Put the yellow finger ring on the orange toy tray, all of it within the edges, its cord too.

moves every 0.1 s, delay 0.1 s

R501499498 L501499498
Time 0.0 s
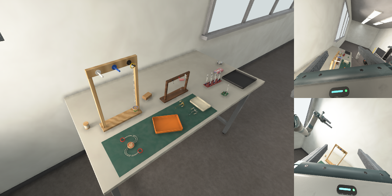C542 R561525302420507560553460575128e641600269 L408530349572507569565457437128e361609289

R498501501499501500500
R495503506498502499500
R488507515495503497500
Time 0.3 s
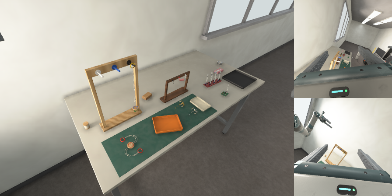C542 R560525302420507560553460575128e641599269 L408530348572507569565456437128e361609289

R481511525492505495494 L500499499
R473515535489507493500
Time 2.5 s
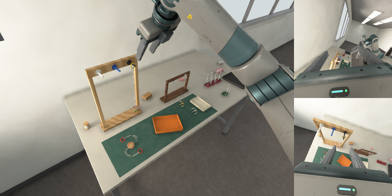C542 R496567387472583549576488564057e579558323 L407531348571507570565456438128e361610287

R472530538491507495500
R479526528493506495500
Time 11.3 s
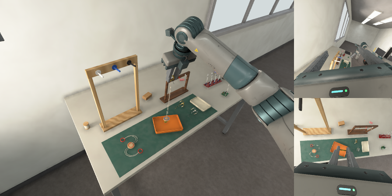C542 R529602396494592538592490538027e592574318 L407532348571507570565456438128e361610287

hold
hold
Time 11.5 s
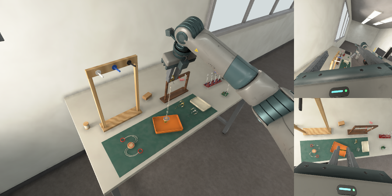C542 R529602396494592538592490538027e592574318 L407532348571507570565456438128e361610287

hold
hold
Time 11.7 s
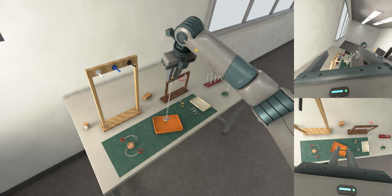C542 R529602396494592538592490538027e592574318 L407532348571507570565456438128e361610287

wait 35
R503503499
R505507500
R509514501
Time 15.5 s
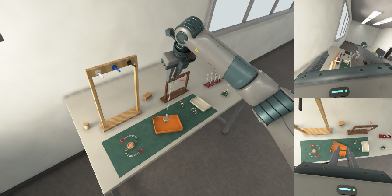C542 R529602396494592538592490538027e592574318 L407532348571507570565456438128e361610287

R512517501
R514517502
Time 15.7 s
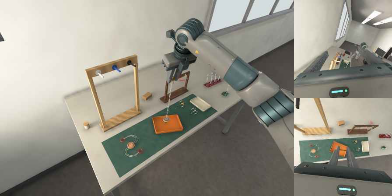C542 R530604396494592538592490538027e593575318 L407532348571507570565456438128e361610287

R515513502
R517510502
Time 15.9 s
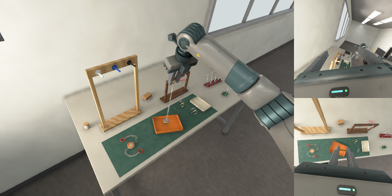C542 R532608397494592538592490538027e594577317 L407532348571507570565456438128e361610287

R518508501
R519507500
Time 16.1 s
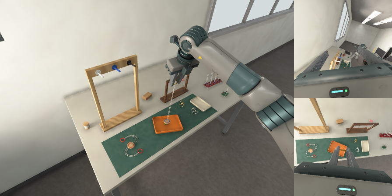C542 R535610397494592538592490538027e596578316 L407532347571507570565456438128e361610287

R518506500
R519507500
